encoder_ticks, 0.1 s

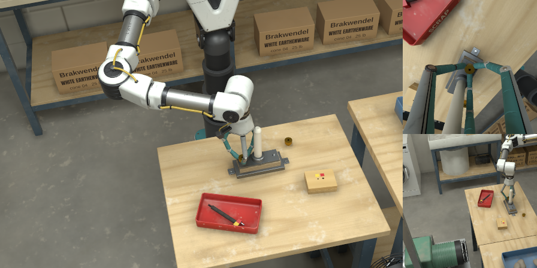R joints 75 33 -86 94 -103 86 67, 499 -63 61, 0 0 -100, -99 11 0, 20, tips 0 -17 198, 14 8 198, -14 8 198. Torso joints 431. Camera 1693 -390 1519, -67 12 -73, 26 96 -8
2905,2426,1067,3113,875,3027,2808,20,0,-17,198,14,8,198,-14,8,198,431

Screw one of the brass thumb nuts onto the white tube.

2907,2424,1065,3114,873,3031,2806,5,0,-12,197,8,4,196,-8,4,196,431
